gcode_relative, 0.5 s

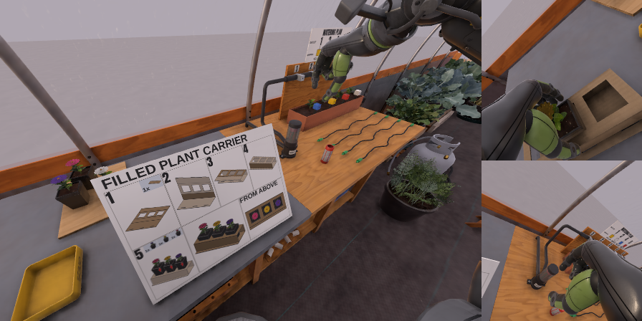R 477 -298 1158, 24 0 -97, 97 0 24, 25, tips 15 20 124, 15 75 125, 6 44 74, -10 40 66, -22 39 60. L 164 614 869, 0 1 -100, -91 -42 0, 77, tips 15 -1 124, 21 -93 125, 4 -92 126, -12 -92 122, -28 -92 108. Base. Camera 102 -17 1285, 75 -16 -64, -21 -98 0

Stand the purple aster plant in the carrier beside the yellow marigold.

T1 G91 G1 X0.0 Y0.4 Z0.1 A0.0 B0.0 C0.0 S24.7
T2 G91 G1 X6.1 Y-0.6 Z68.3 A0.0 B-0.1 C-0.7 S74.2
T2 M100 (thumb) 0.0 -1.4 -0.2
